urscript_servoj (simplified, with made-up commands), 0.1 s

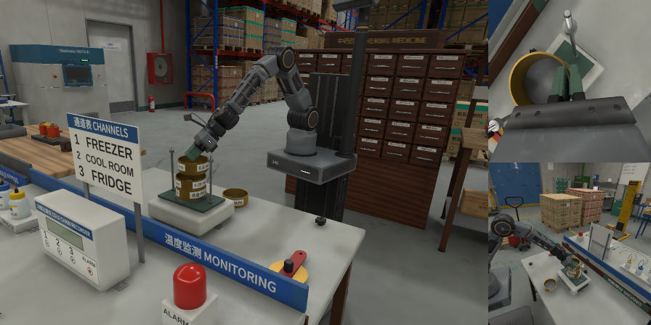R joints 1 31 104 -73 20 -87, 630 -74 224, 60 -34 -72, -49 -87 0, 7. Torso joints 513. Base. Camera 1231 817 546, -67 -68 -31, -72 69 3
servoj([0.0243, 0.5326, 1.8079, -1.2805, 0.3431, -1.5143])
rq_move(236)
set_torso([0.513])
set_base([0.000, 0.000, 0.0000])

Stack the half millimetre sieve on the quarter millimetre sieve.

servoj([0.0209, 0.5706, 1.7595, -1.2430, 0.3512, -1.5467])
rq_move(255)
set_base([0.000, 0.000, 0.0005])
